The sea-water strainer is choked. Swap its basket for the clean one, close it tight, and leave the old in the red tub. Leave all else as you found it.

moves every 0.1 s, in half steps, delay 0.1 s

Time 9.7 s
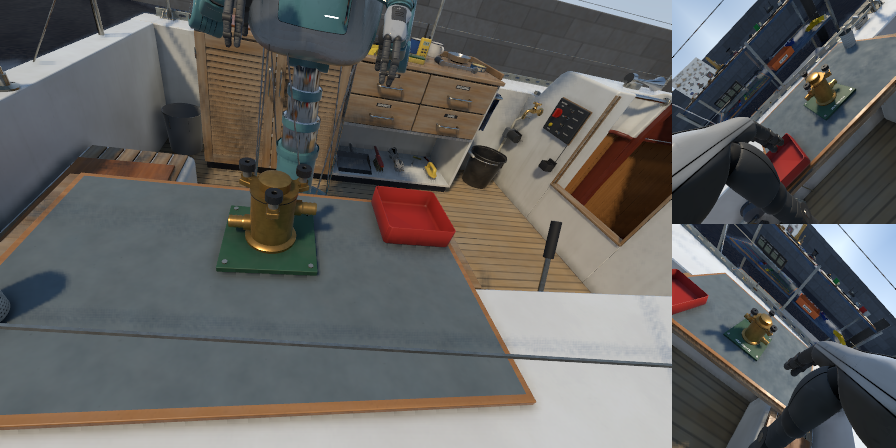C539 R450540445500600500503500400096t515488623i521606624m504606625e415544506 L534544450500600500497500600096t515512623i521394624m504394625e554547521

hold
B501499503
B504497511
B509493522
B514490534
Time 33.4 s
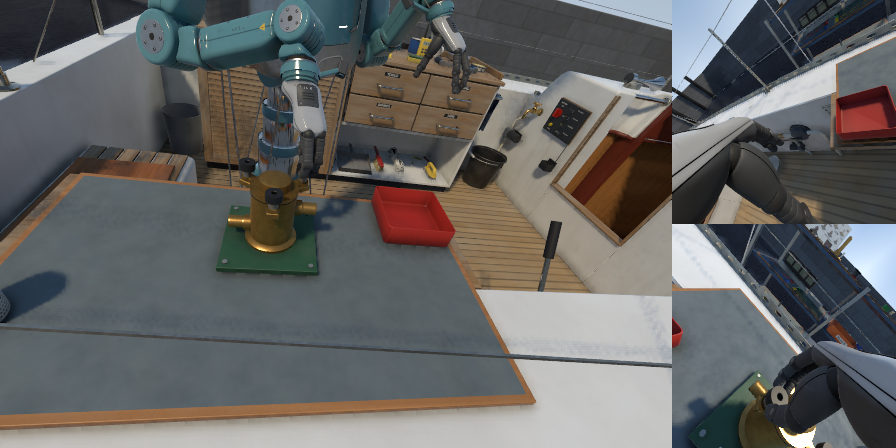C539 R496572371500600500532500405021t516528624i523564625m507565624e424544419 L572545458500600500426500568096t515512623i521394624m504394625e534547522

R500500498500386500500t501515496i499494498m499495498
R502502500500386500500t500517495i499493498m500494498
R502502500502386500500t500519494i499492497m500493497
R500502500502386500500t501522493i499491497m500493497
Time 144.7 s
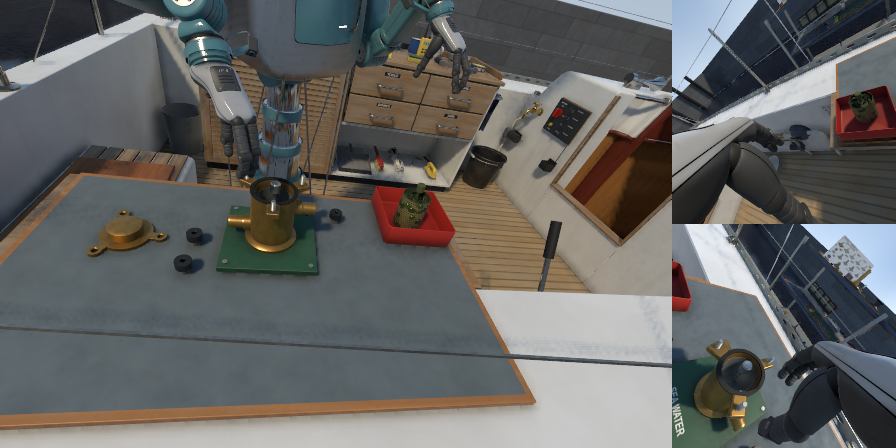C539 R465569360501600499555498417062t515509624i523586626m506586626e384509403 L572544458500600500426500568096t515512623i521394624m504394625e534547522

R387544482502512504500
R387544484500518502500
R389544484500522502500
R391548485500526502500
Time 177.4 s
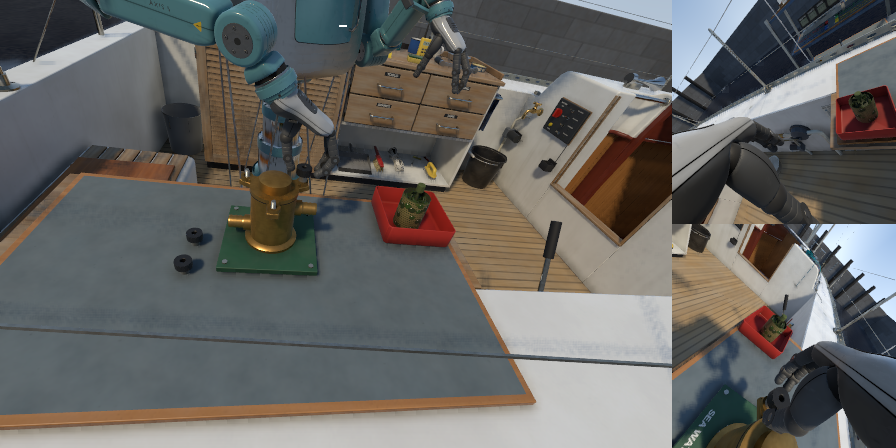C539 R496572371499600499599501511034t515522624i524571625m507571625e404512384 L572544458500600500426500568096t515512623i521394624m504394625e534546522

R500498496502398500500
R502498500502392500500
R500498500502390500500
R500500500502388500500
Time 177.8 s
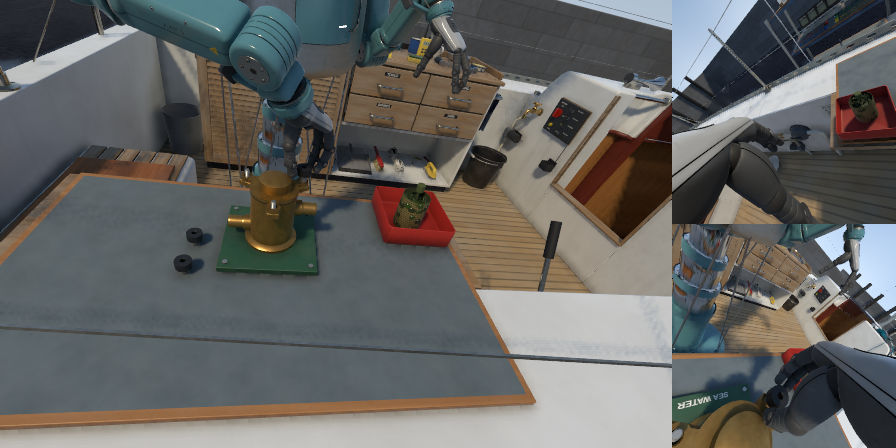C539 R496572371500600499564501577033t516523624i524571625m507571625e416511375 L572544458500600500426500568096t515512623i521394624m504394625e534547522

R500500500500392502500t500502500i500499500m500498500
R502498500500422502500t500505500i500496500m500495500
R502498500500458502500m500495500
R498500500500484502500t499504500i500496500m500495500
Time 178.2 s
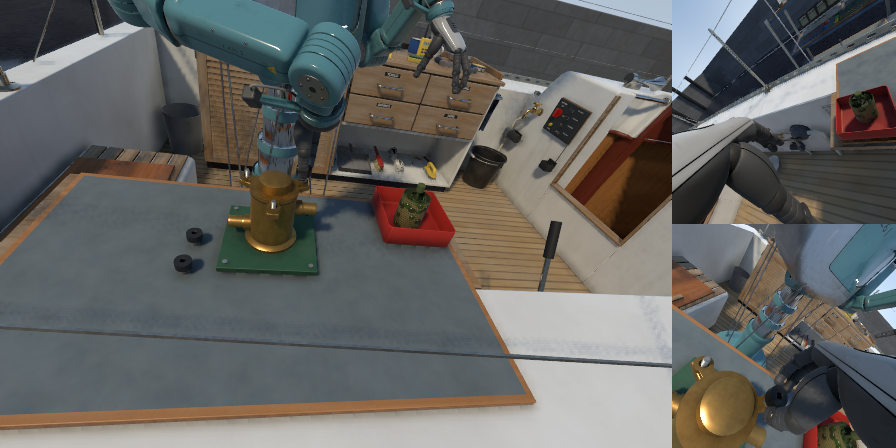C539 R496572371501600500504500600028t516526624i524569625m507568625e434514372 L572545458500600500426500568096t515512623i521394624m504394625e534547522

Rt499504500i500496500m500495500
Rt500504500i500496500m500499500
Rt500501499i500501500m500499499
Rt501508498i499498499m500495498
Rt501514496i499495499m500492497
R500502500t501511497i499496499m500493498
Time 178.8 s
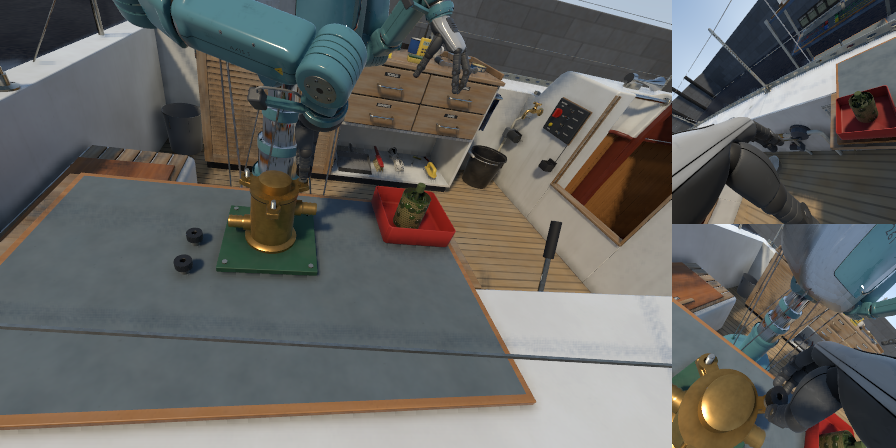C539 R496572371500600500500500600021t515529624i524565625m507565625e436514372 L572544458500600500426500568096t515512623i521394624m504394625e534547522

Rt501512497i499496499m499493498
Rt501513496i499495498m499492497
Ri499495499
Rm500493497
hold
R500502500498518500500
R500502500498558500500
R500502500500592500500t501514496
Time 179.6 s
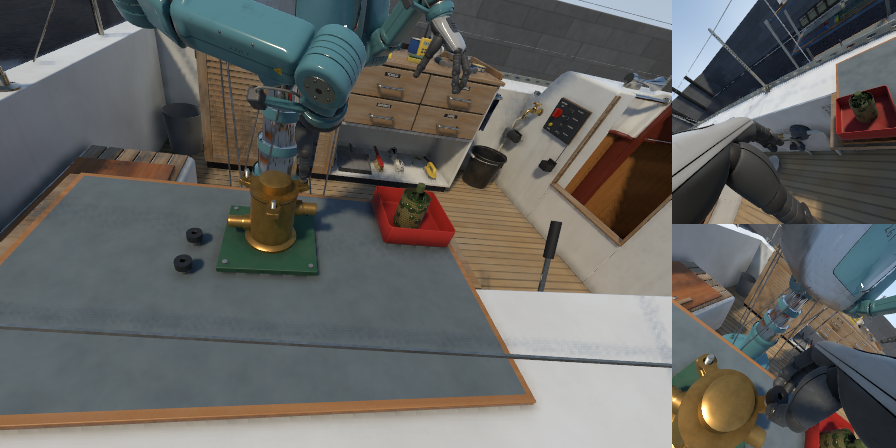C539 R496572371500600500505500600020t515529624i523564625m506564625e435514372 L572544458500600500426500568096t515512623i521394624m504394625e534547522

R500502500500604498500t501516495i499494498m500492497e407486516
R500502500500604498500t501518495i499493498m500491497
R500502500500604498500t502519494m500490497
R500502498500604498500i499493498
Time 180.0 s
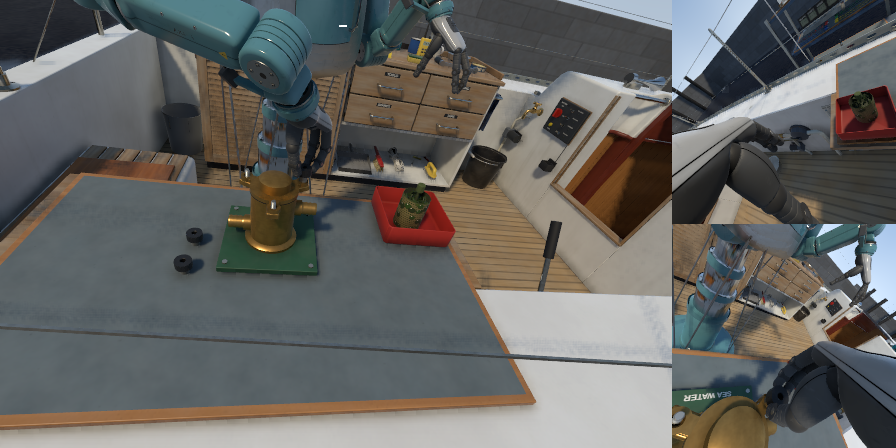C539 R496572371499600500568501573019t515530624i523564625m506564625e417511375 L572544458500600500426500568096t515512623i521394624m504394625e534546522

R500502500500602498500e437492530
R502502502500600498500e453540558
R502502502500602498500e470576584
R500502500500606498500
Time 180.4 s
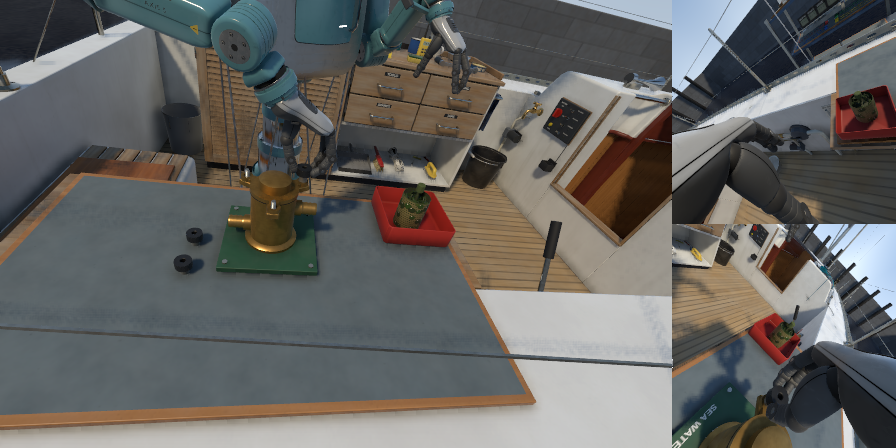C539 R496572371499600500600501508019t515529624i524563625m506564625e404511382 L572545458500600500426500568096t515512623i521394624m504394625e534547522

R500500498500608498500e519596600
R500500498500608500500
R500500496500606500500
R500500498498606500500
